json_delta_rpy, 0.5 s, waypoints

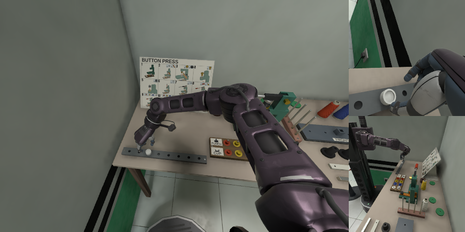R 442 64 67, 0 0 -100, -50 86 0, 24, tips 13 14 105, 13 64 105, 5 36 62, -8 34 55, -18 33 50. Base. Camera 129 -12 602, 66 -9 -75, -14 -99 0

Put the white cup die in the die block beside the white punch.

{"arm": {"position": {"x": -0.3, "y": 0.4, "z": -37.3}, "rotation": {"roll": 0.0, "pitch": -0.1, "yaw": 0.0}, "grip": 0.29, "thumb": {"thumb_x": -0.1, "thumb_y": 0.1, "thumb_z": 0.0}, "index": {"index_x": -0.1, "index_y": -0.2, "index_z": 0.0}, "middle": {"middle_x": 0.0, "middle_y": 0.1, "middle_z": 0.2}, "ring": {"ring_x": 0.0, "ring_y": 0.0, "ring_z": 0.1}, "little": {"little_x": 0.3, "little_y": 0.1, "little_z": -0.7}}}
